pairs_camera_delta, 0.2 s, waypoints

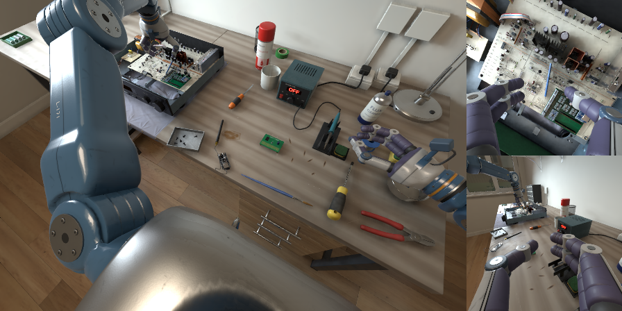R 301 -42 451, -56 -60 57, 82 -49 29, 19, tips 0 -18 145, 12 17 147, -12 18 147. L -275 -402 756, -8 26 96, 99 13 4, 61, tips 0 40 141, 12 -38 140, -12 -38 140. Camera 548, -1 -52 -86

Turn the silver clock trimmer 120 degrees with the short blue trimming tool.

R: position x=+0 y=+0 z=+0 rotation rx=+0.0 ry=+0.0 rz=+0.1 grip=+1 thumb thumb_x=+0 thumb_y=-1 thumb_z=+0 index index_x=+0 index_y=+1 index_z=-1 middle middle_x=+0 middle_y=+1 middle_z=+0 | L: position x=-1 y=+2 z=+4 rotation rx=-0.1 ry=+0.4 rz=-0.5 grip=-10 thumb thumb_x=+0 thumb_y=-8 thumb_z=-11 index index_x=+0 index_y=+4 index_z=-7 middle middle_x=+0 middle_y=+4 middle_z=-7
